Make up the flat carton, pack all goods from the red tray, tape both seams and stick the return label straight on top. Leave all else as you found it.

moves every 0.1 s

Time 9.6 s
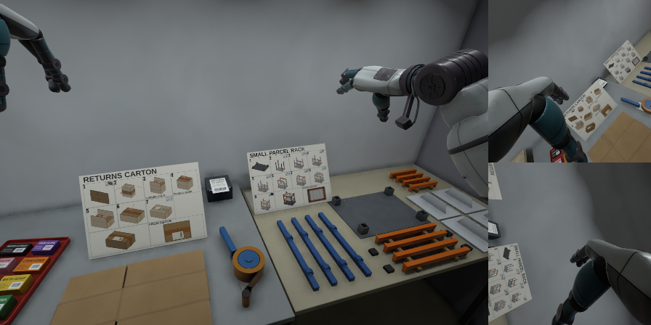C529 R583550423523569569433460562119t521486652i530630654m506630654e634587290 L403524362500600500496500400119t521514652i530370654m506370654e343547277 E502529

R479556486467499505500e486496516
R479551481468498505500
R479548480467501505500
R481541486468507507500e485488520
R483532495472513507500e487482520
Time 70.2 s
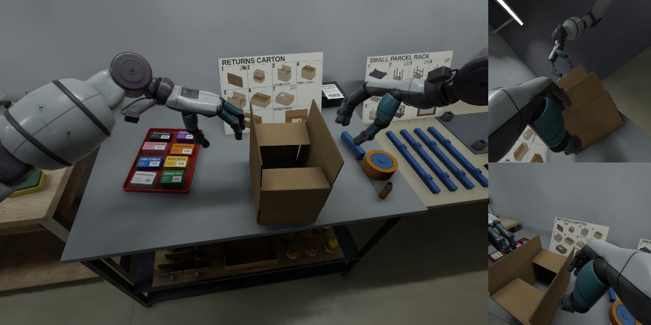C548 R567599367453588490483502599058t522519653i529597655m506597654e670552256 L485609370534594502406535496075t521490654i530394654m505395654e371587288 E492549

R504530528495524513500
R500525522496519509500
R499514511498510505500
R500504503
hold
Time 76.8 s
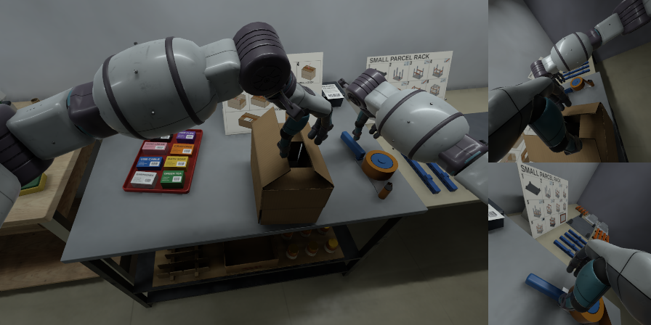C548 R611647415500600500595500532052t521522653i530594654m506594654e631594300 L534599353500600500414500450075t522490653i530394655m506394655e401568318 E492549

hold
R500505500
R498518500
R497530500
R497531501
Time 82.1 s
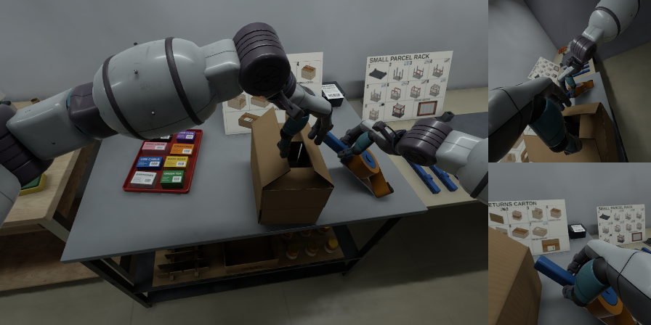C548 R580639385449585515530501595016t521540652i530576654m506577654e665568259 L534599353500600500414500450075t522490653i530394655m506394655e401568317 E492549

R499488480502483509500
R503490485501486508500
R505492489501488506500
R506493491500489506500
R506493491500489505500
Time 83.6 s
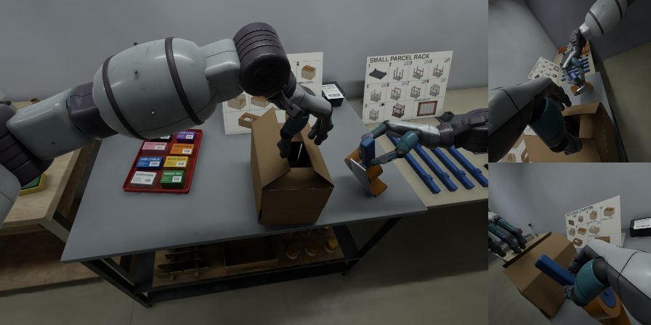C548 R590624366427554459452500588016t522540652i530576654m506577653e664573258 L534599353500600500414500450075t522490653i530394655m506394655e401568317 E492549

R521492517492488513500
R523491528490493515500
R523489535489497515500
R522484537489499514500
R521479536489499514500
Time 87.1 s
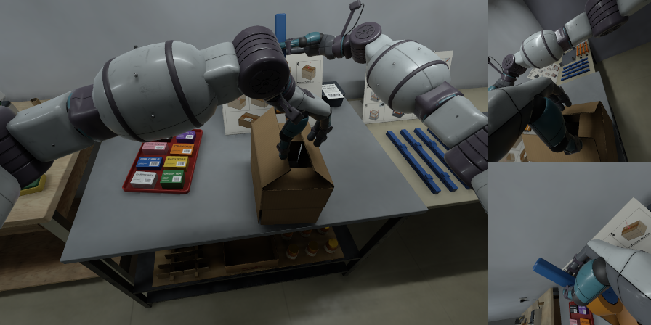C548 R529588452400505493496548588016t520539653i530575654m506576653e614580321 L534600352500600500414500450075t522490653i530394655m506394655e401569317 E492549

hold
hold
Rt506524492i500486495
hold
R500499499
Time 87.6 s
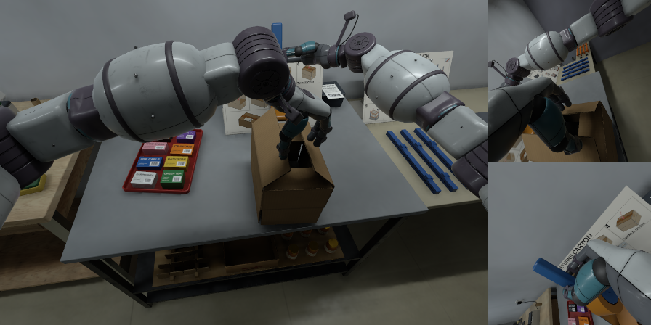C548 R527591449400505494498550587016t521539653i531575654m506576653e617582318 L534600352500600500414500450075t522490654i530394655m506394655e401569317 E492549

L500499498
L500498498
R500499499499500500500
Re502496501
L500500499
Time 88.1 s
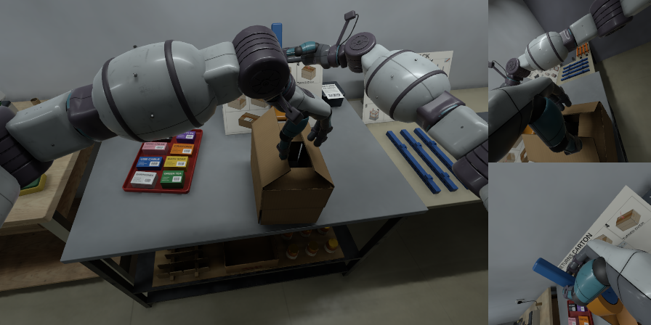C548 R527591449400505494498550587016t521539653i531575654m506576653e617581318 L534600352500600500414500450075t522490653i530394655m506394655e401568317 E492549

hold
R500501499499500499500 L500506499
R500505500496499499500 L500520500
R499511501493499499500 L500531500
R498517501490499499500 L500532500
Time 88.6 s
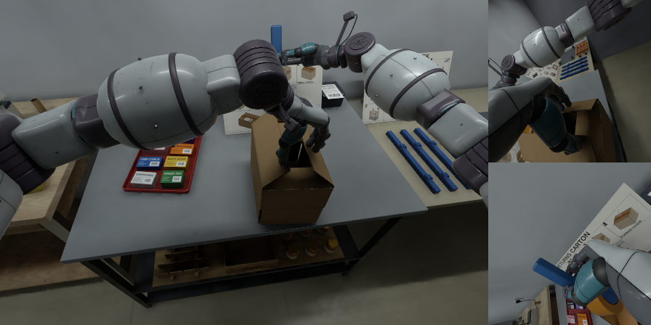C548 R527593449400506493497554584016t521539653i531575654m506576653e616580320 L534607352500600500414500450075t521490653i530394655m506394655e401573316 E492549

R497519501488499499500 L499528500
R498520502487499499500 L499528499e498512495
R498519502487499498500 L500527499
R499517500486500497500 L500524500
R498512499483500497500t507524492i499486495 L500519500
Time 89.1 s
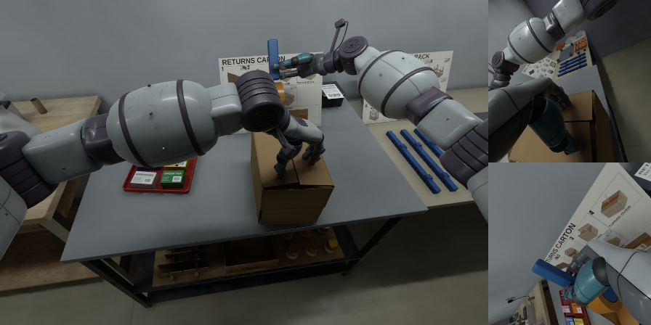C548 R526603450401506491498571570017t520539653i531575654m506577653e611579323 L534618352500600500414500450074t522489653i530394655m505396654e400578314 E492549

R500505497480501498500e493483510
R500501496478501498500e493480511 L499508499t499500500
R501499495478501497500t510524492i499487495m500487495e492481511
R500499494479500497500e491484511 Lm501498501
R500493494482500498500t516524492i499490496m499484494e493484509
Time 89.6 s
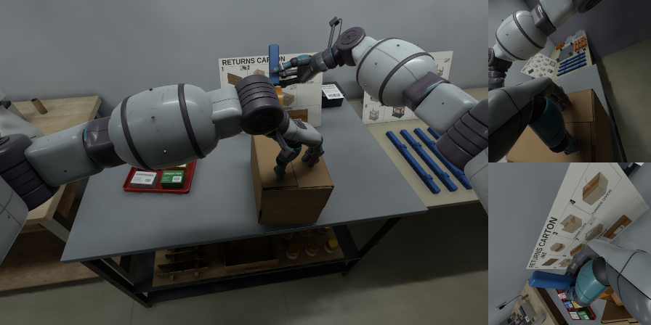C548 R527604448401506491502591542017t513540652i530572653m507582654e608571328 L534620352500600500414500449074t522489653i530395655m506395654e400579313 E492549

R500488494487500498500
R500482494492500499500t522525492i499493497m499483494
R500478494 Lt498501500
R500477493495499500500t525526492
R501476491498499500500 Li500499500m500497501
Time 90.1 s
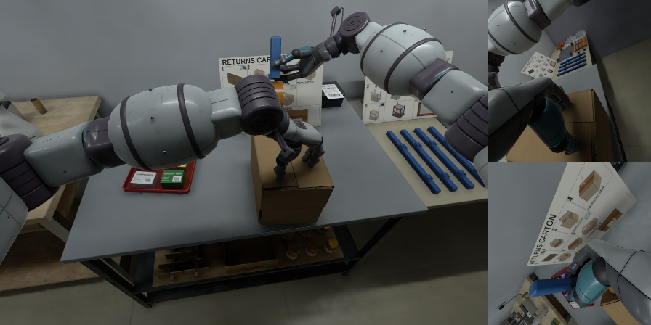C548 R527596445401507491503594533018t510539652i530570652m508584654e610566328 L534619352501600500414501449074t522490653i530395655m506395654e400579313 E492549

R502475487503499500500
R502475480510499501500
R503473472516499502500e541501472
R504473466521500503500e546503465 Lt497501500m500496501
R504474464523499503500e544505462
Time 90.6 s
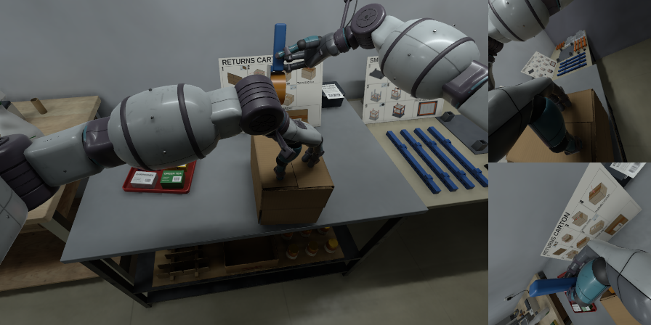C548 R528584435401508492502582557018t511539652i530571652m508584655e627567317 L534620352501600500414500449074t522490653i530395655m506395654e400579313 E492549

R503479462524499503500e539508462
R503482461524499503500e536509462 Lm500496501
R503484460525499503500e533509462 Li500499500m500496501
R503487460525499503500e528510463
R503490459525499503500t523526491i500493498m498480492e524513463 Lt497501499
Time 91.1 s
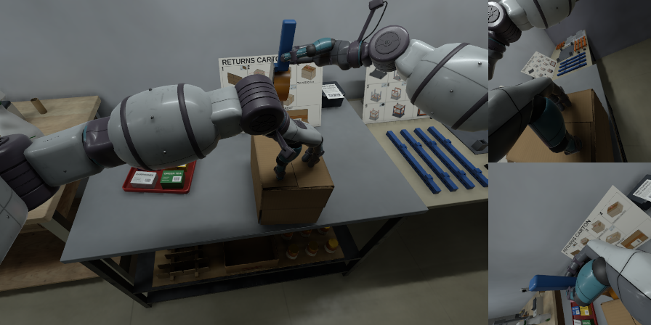C548 R529576417400507495499547588018t513539652i530572653m507583654e645571298 L534619352500600500414500449074t521489653i530394655m506395654e400579313 E492549

R503493459525498503500e520517463 Lm500495501
R502498460523498503500e515521466
R501500465520498503500m500484494e509526469 L500508500
R501502470518499503500e503532472 Lt498502500
R501504472516499503500i499492497m500483493
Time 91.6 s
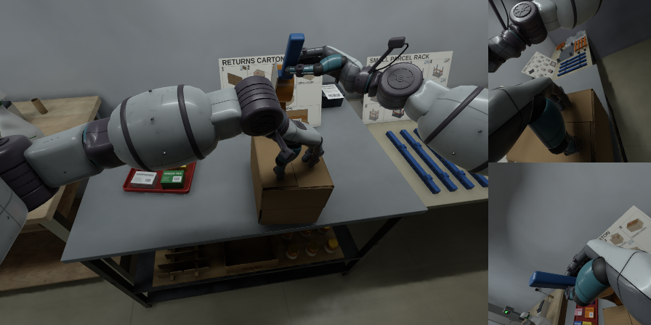C548 R530574399400506497497505600018t515539652i530572653m506582654e651583281 L534620352501600500414501449074t521489652i530394655m506394654e400579313 E492549

R502507473516499502500 Lt498502501
R502508474516499502500
R502508473516499502500
R502507471516499502500
R502504470514499502500e480543469 L499508500500501500500i500501500
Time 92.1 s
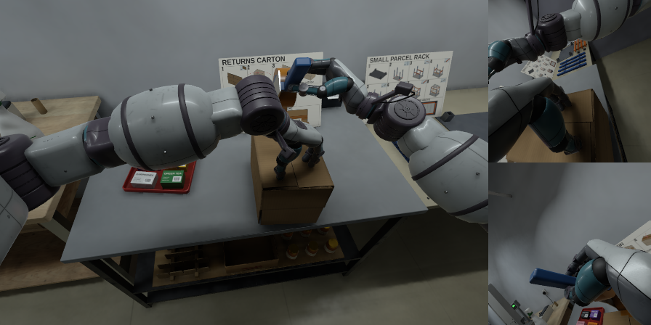C548 R531577384400504498497473596018t516539652i529573653m505581654e642610265 L534620352500600500414500449074t521489653i530394655m505394654e400579313 E492549

R502500472509499502500 Lt498503500
R502496475505499501500 Lm501496501
R503497478503499500500
R502498484502499500500
R500500492t515526490i500489496m501488495
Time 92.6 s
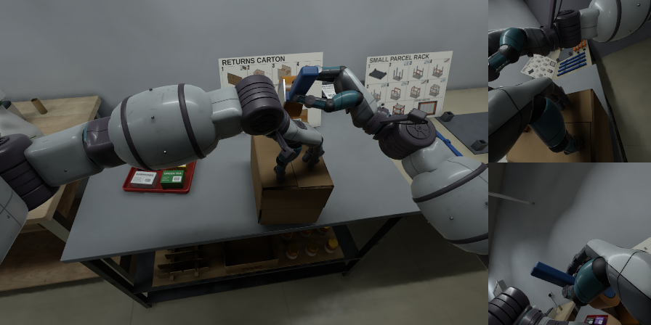C548 R532575372400503498497460591017t522539653i529575653m505578653e639619254 L534619352500600500414500449074t521489653i530395655m506394655e400579314 E492549

hold
hold
Lt499504500
R500502502 L495501501m501497500
R500502500 L487488502500502500500
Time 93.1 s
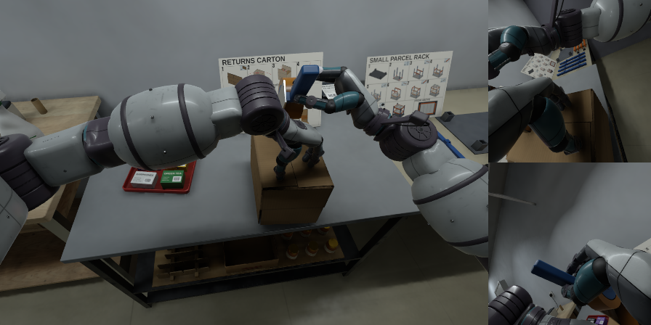C548 R532575371400503497496459591017t524539653i530575653m506578653e639620253 L534619352500600500414500450077t521491653i530395655m506392655e400579313 E492549

R500502497 L470480505500505500500t500501500m500499500
R500502492 L449481507500508500500t501498500m499502500
R500502488 L437491511499509500500m499503500e451485474
R499502485 L437495517498509500500t501498500e457487475
R500502483 L449496529498509500500m500502500e473489484
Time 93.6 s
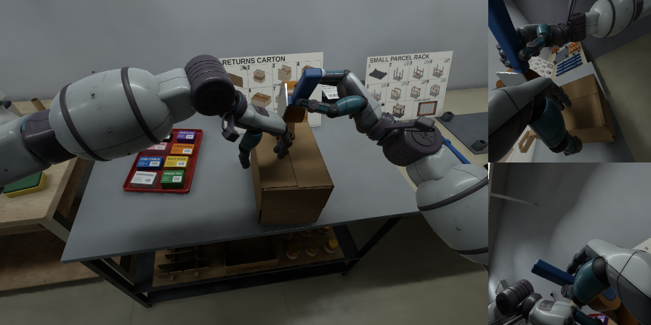C548 R533575366400503498497459591017t525540653i530576654m506578653e640620249 L510613357500600500408500461076t521491653i530395655m506393655e382572305 E492549

R502504480 L462500542497509500500e491494496
R503503478t510525491i499487496m500488495 L477501556496508500500e511495510
R503503474e510494476 L489501567495507500500e529496522
R503502472e509494473 L497502573495507500500e543497530
R503503471e508495472 L499504574496506500500e551496532
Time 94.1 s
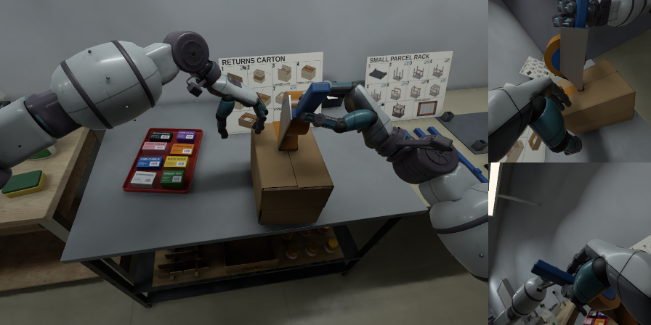C548 R534575353400503498497459591017t524540653i530575654m506578653e643618237 L499613385501600493403499474075t521490653i530395655m506394655e389570310 E492549

R502502471498499500500e507495472 L503504570497505500500e557493532
R502503469e506495470 L510507563497505500500e563491530
R502502466e504495466 L522513550498504500500e566493527
R503503464499499500500e502496463 L536519533499503501500e562498520
R503503463t509525491i499488496m500487494e499498461 L548523517e555502513
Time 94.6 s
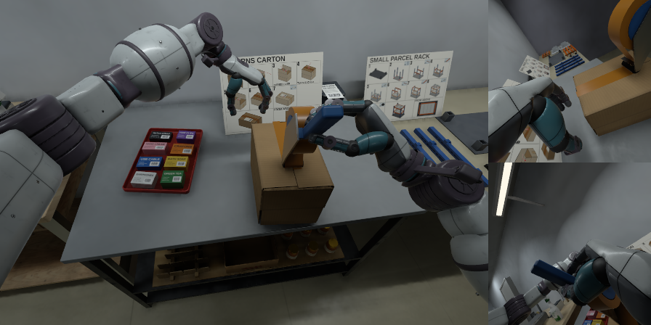C548 R535576337400503498497459591017t524539653i530575654m506578653e644618220 L506618413502599487402500483075t521490653i530395655m506394655e420567324 E492549

R503504463500499500500e496499459 L554526504e547507508
R502505465500500500500e491502458 L549523497e535508503
R502508468501500500500e486506459 L535518493
R501511471501499501500e481509461 L520511492
R501513473502499501500e478509463 L511506491
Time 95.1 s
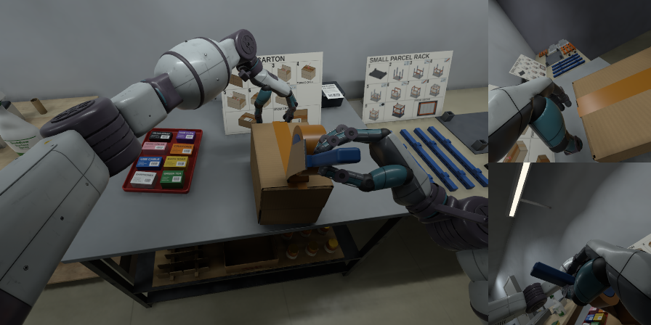C548 R537578319400503498497454589018t522539653i529575654m505580653e636622199 L526627412501599487401499483075t521490653i530395655m506394655e436571326 E492549

R501514474503499500500e475510464 L506504490
R502516475504499500500e472511465 L505505490
R502519474507499501500e466513466 L504504492
R503524473514499502500i500491497e453520467 L503501496
R503531472520499502500e441525471
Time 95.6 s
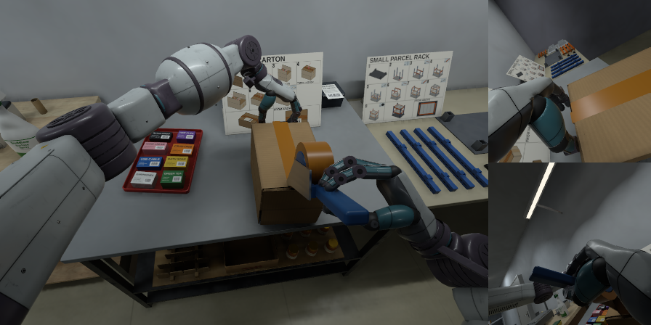C548 R538586305400501499498440580018t519539653i530574653m506581653e617630181 L529629408501599488401499483075t520490653i530395655m506394655e434573326 E492549

R503534473523499502500e439525479
R502536475524498501500 Lt503499500
R502540478524498501500e457517497
R502542481525498502500e472513504 Lt503499500
R502545484525498502500e478512510
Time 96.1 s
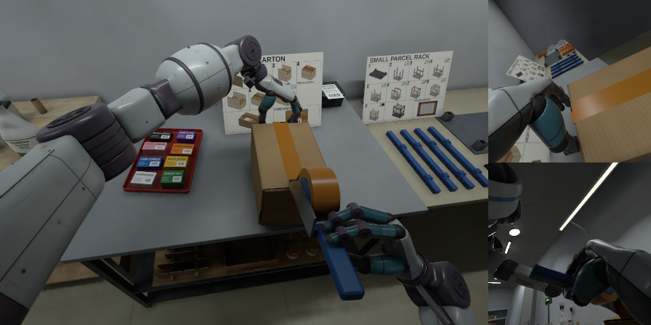C548 R539604292400498499502410545018t520539653i530574653m505580653e590641174 L529629408501599488401499483075t521490653i530395655m506394655e434573326 E492549

R502547487525498501500e480515518 L501501499
R501548492526497501500e492513524
R500551496526497501500e509510529 Lt502499500
R500552502526498501500e519508534
R500553506525498501500e517509539
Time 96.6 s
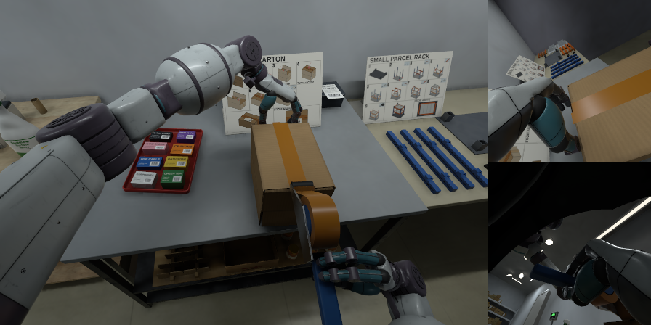C548 R540628288400495498505400497018t521539653i530574653m505580653e586647185 L529629408501599488401499483074t522489653i530395655m506394655e434573326 E492549

R499552511525498501500e505512545
R498549513522498500500t513526491e497513544
R497543512517498500500e505508537
R498535508512498499500e521500528
R500526505507498499500e528495519
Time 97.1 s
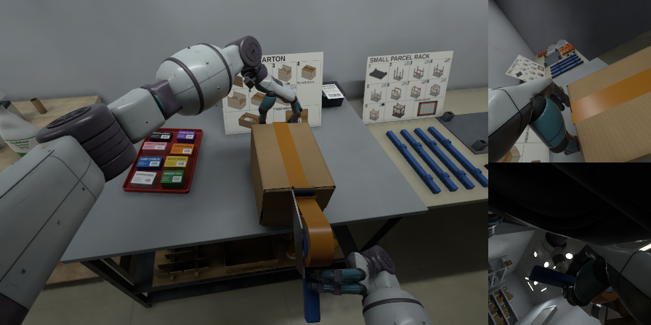C548 R539650291400492495509409460018t520539653i530574653m506580653e589651203 L529629408501599488401499483074t521489653i530395655m506394655e434573325 E492549

R500522502504499498500e528493514
R499520501502499498500e526493511
R499518501502499498500e524492512
R499519501502500499500e522492513 Lt504500501
R500516502502500499500e518493512
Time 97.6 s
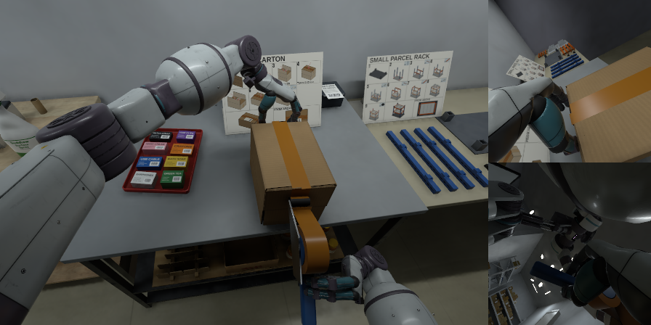C548 R539661291400493494510412453018t524539653i530574654m505578653e600648209 L529629408501599488401499483074t520489653i529395655m506394655e434573325 E492549

Re512496508 Lt504501501i501499500
hold
Lt505501500
Li502499500
R499490497t508526491i499490497 Lt502499500i501502500m500501500
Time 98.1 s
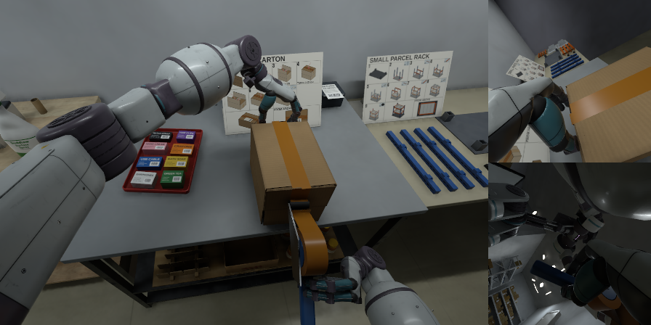C548 R539663291400493494509413451017t525539653i530575654m505578652e603648211 L529629408501599488401499483074t520489654i529394654m506394655e434572326 E492549

R500469488497501499500 Lt501495500i500504500m500502500
R501448481492501498500e521483464 Lt501494500i500505500m500503500
R501436482483501497500t504525490i499489496e527477459 Lt501495500i500503500m500501500
R500433489476501497500t500524491i500487496e529474461 Lt502498500i501501500
R500435495471501498500t493522492i501483494m501498499e520476462 L500501501t501501500m500499500
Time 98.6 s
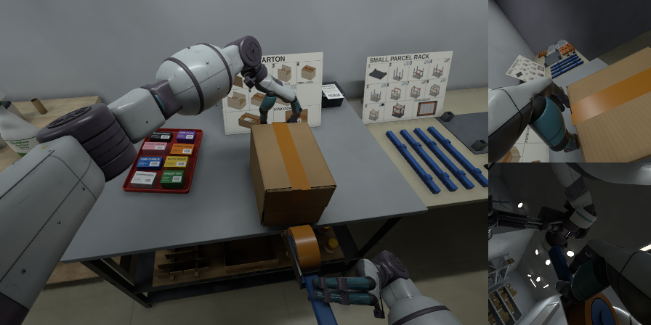C548 R540639284400497496504405469010t542543651i528578655m506566648e613639195 L529629408501599488401499483067t521485653i530398654m506397655e434573326 E492549

R502438502469500499500t484521493m500504504e498487462 Lt501502500i500498500
R504443509468501499500t482521493e479498464 L499500503t500503500i500499500m500500499
R504447515467501499500e471504469 L499501503t500504500i500497500m500498500
R505451519466501499500t485521492e473505476 L498499504i500498500
R507454524466502499500t486520492m501498498e477504483 L497495505
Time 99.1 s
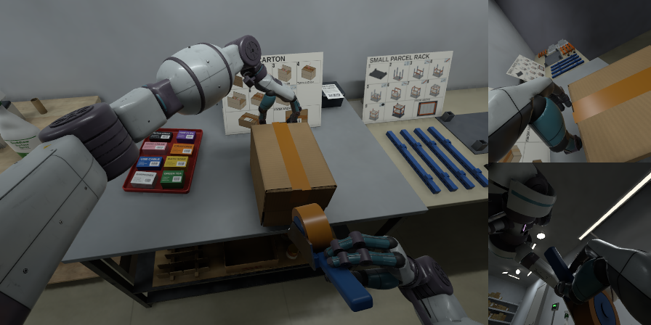C548 R542611289400501497498403525013t534542652i529579655m506571652e608635179 L529629409501599488401499483073t521489653i530395654m506395655e435572326 E492549

R509460526466502499500e494498490 L492494506499500500500
R510463529466502499500t487521492e513491498 L487489508498500500500
R511467532466502499500e530485504 L482486509497500500500
R513470535466502499500t488522492e547474511 L477481511497500500500
R515474537466502498500e552470517 L472476513497500499500
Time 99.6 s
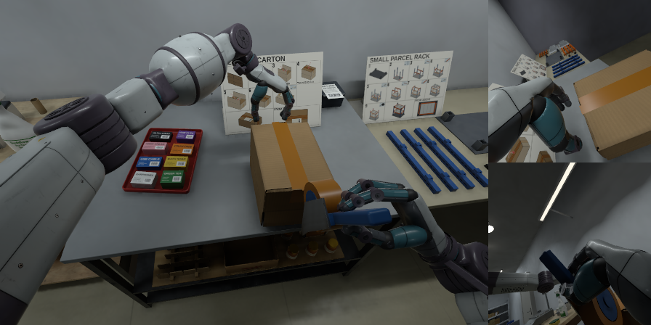C548 R548594304400503496495435576015t529541652i529578654m506573651e619628179 L521623413501599484401498483074t521489653i530395654m506394655e434568327 E492549

R515476538467502498500t489522492i501484495m500494498e551469523 L469473514497500499500
R516477539467502498500e551467529 L468476513496500500500
R513480532472502498500e544468527 L473478511496500500500
R507488519485502499500t492523491i500487496e525480516 L486487506
Re507494504
